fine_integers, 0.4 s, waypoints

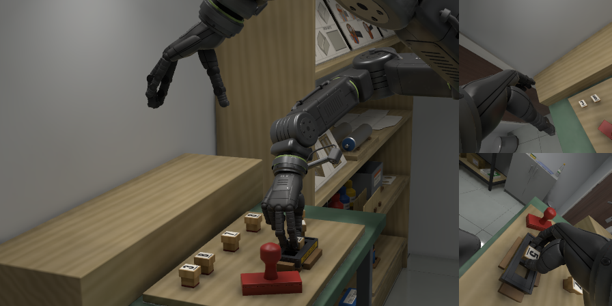R 424 -71 56, -12 4 -99, 20 98 1, 20, tips 13 21 104, 20 53 106, 5 54 105, -9 36 47, -18 36 43. L 542 128 339, 0 0 -100, -100 0 0, 81, tips 13 10 103, 18 -89 104, 3 -90 105, -11 -90 102, -24 -88 86. Base. Camera 237 1081 506, 24 -94 -24, -97 -25 -3
42395,-7113,5620,-2962,-29990,-377,1987,1264,2126,10439,1988,5305,10568,469,5441,10502,-863,3605,4710,-1842,3567,4269,54231,12762,33908,22206,-22209,-29,8060,1266,1035,10330,1773,-8903,10425,333,-8953,10525,-1054,-9011,10210,-2365,-8788,8574,0,0,0

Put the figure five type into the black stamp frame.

42389,-7144,5458,-3021,-29956,-500,574,1365,3127,10239,1889,4606,10368,469,5142,10402,-891,3542,4704,-1799,3522,4298,54232,12768,33903,22211,-22212,-15,8060,1266,1035,10330,1773,-8903,10425,333,-8953,10525,-1054,-9011,10210,-2365,-8788,8574,-7,-6,-1
